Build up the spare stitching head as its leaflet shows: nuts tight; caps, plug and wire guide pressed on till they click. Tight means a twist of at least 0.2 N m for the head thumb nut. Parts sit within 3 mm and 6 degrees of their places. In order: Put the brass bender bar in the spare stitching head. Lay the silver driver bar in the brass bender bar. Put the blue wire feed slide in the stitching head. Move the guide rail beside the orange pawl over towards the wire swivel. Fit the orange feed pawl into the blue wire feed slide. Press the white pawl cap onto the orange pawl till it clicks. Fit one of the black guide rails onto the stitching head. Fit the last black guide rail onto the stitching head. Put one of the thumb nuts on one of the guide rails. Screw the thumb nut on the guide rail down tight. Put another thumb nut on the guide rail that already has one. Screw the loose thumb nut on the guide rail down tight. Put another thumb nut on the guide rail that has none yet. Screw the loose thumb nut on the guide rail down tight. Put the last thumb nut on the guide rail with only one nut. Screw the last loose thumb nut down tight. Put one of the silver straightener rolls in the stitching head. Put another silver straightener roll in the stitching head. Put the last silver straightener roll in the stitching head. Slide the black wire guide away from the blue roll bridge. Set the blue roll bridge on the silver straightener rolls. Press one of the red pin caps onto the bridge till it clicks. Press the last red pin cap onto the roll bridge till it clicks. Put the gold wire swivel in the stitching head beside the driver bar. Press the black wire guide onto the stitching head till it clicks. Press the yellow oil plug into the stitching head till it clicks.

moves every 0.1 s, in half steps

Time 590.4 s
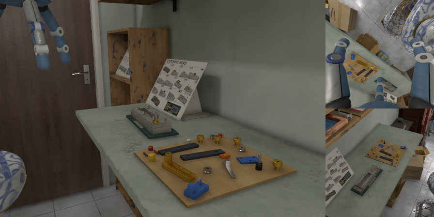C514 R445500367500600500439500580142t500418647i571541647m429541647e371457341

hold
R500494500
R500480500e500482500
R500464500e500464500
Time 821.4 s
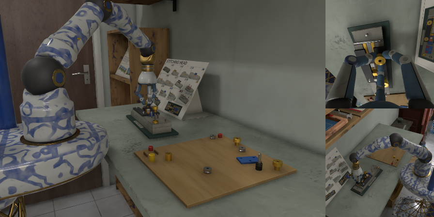C514 R484563554497600499595503470018t500483646i517506646m487511645e447464492

hold
Ri464489475m526475477
R500500500500504500500
R500500500500522500500
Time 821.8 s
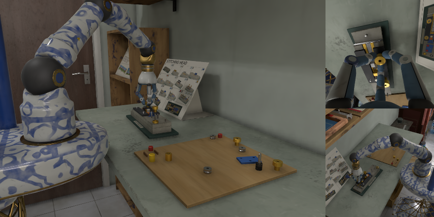C514 R484563554497600500595503468018t500483646i517506646m487512645e447464492

R500500500498540501500i463490475m525474477
R500500500497550500500
R499500498497548500500t501525485i464494477m525472477
R499498498500532500500i464496477m523470476
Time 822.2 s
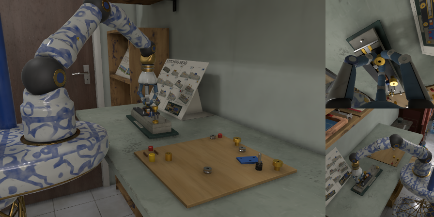C514 R484563555497600499580502440018t500484645i516502645m488515645e445464493

Rt501525485i463498477m522468476
R500498497500504500500t501525485m521466476
Rt501525485i463499478
R499498496500498500500t501525485i463500478m521465476
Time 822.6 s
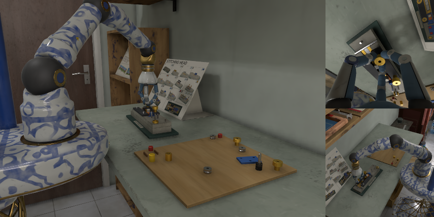C514 R484563555497600499577502436018t500484645i516502645m488515645e445464494

R498498497500480500500t501525485i463501478m521464475
R498498497500462500500t501520489i470499483m519471481
R498500497501454502500t500507497i490498496m508492496
R499500496501458502500t500499500i501498500m502502500
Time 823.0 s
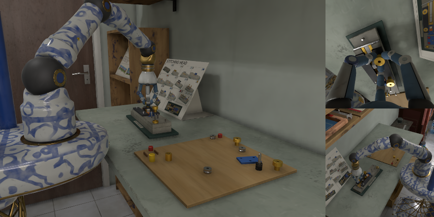C514 R484563555497600499590502456018t500483646i515505645m485513646e446464493

R499500496500472500500t500499500i502498500m502503500
R499500496500484500500t500499499i502499499m501503499
Rt500499499i502500499m500502499
Rt500496499i505503499m496502499
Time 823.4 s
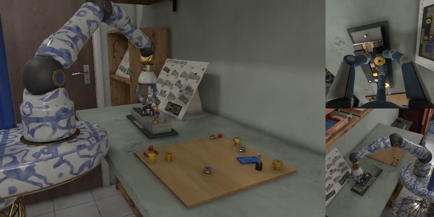C514 R484563554497600499595503469024t500480646i519505646m486516646e447464492

Rt500494500i505506500m494499500
Rt500494501i504507501m494498501
R500496500t500497501i501506501m496497501
R500480500500498500500m497498501
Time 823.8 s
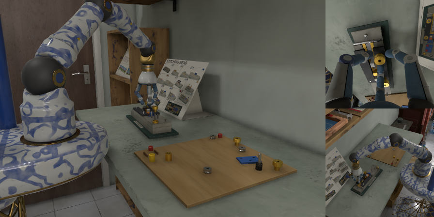C514 R484563554497600499595503469034t500474646i523511646m480514646e447464492

R504460495500496500500t500499500i500502500m498499500
R519444479500490500500m498500500
R538442457500484500500
R555464437500478500500
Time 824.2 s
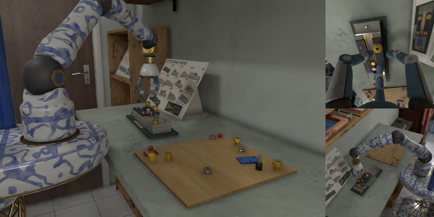C514 R488553550497600499597503476036t500473646i523513646m478513646e448459487

R566488424500474500500
R571506421500470500500
R571512421500468500500
R571514421500466500500
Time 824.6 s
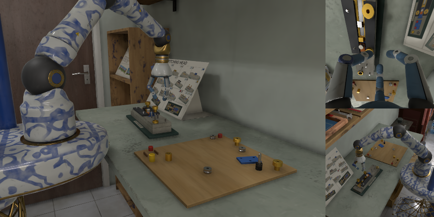C514 R503553533497600500600503497037t500473646i523513646m477514646e454455478

R571514421502466499500
R569516419500464500500
R571514421499464498500
R571516421499464498500
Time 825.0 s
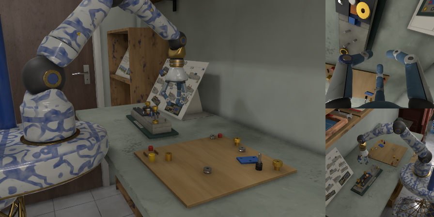C514 R518556516498600500597502523037t500473646i523513646m477514646e463454471

R569514419500462500500
R571514421502462499500
R572514419502464499500
R571514421499464498500
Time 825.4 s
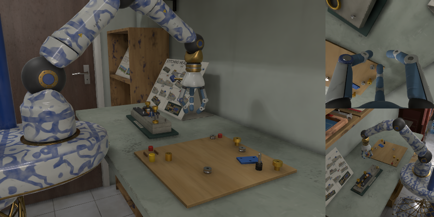C514 R533559499498600500587502549037t500473646i523513646m477514646e472456463

R571514421499464498500
R571514421500466497500
R571514421502468499500
R571514421500470500500
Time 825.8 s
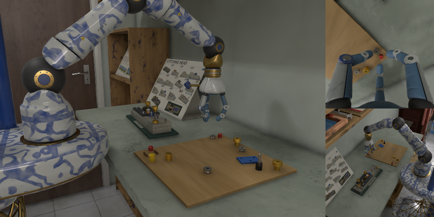C514 R548562482498600500572501569037t500473646i523513646m477514646e481462455

R569516422499472498500
R565516427500476497500
R555514437500482497500
R540510456499488498500
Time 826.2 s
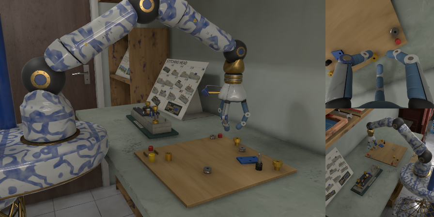C514 R562566467499600501559500581037t500473646i523513646m477514646e490469447

R524510472499492498500
R514510485
R507508492
R502504499500500500500
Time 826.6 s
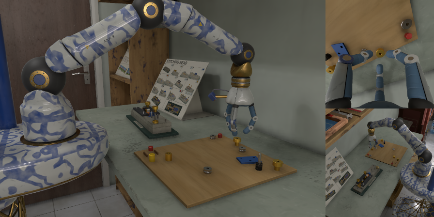C514 R566568462499600500556500583037t500473646i523513646m477514646e492473445

hold
hold
hold
R501508502
R502516503
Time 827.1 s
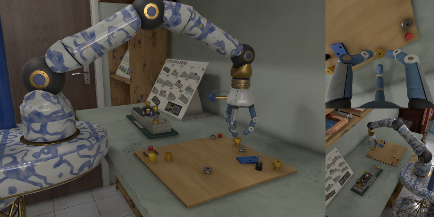C514 R566569463499600500556500583037t500473646i523513646m477514646e493473445

R502522503
R498524501
R497520500
R500516500t500502500i498499500m502499500
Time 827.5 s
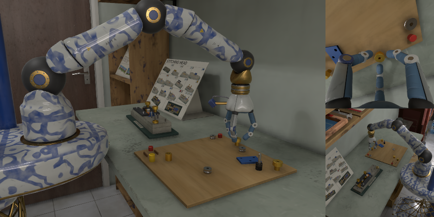C514 R566574463499600500556500583037t500473646i523513646m477514646e494475446

R500510500t500504500i497498500m504497500
R500506500i497498500
Rt500504500i496498500m504497500
Rt500504500i496498500m504498500
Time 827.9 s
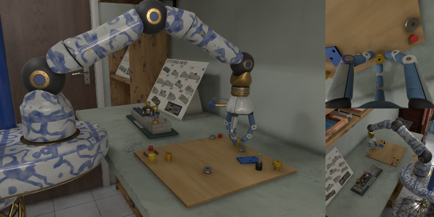C514 R566575463499600500556500583028t500478646i519511646m481511647e494476446

Rt500504500m504498500
Rt500504500i496498500m504498500
Rt500499500i496498500m501500500
Rt500502499i497498499m504498498
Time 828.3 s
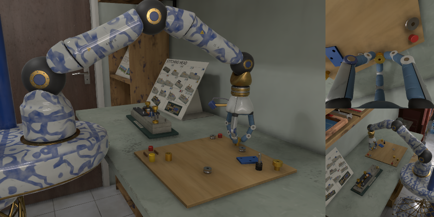C514 R566575463499600500556500583023t500480647i517510647m483510647e494476446

Rt500507497i491495495m510494494
R500500500t500511496i489493494m514492493
Rt500510496i489494494m512493494
hold
